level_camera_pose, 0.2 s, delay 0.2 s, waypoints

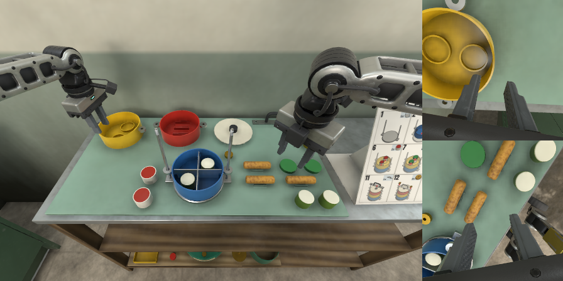R 192 340 278, 3 100 4, 66 1 -75, 45. L -355 394 448, 0 100 0, -17 0 -98, 32. Base. Head 0 46. Camera 518, 0 72 69, 100 0 0
R548585319503600504566501425045 L411599362500600500483500402032 B500500500 E500500

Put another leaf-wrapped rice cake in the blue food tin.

R559593315506600506567500426045 L411598362 E500498
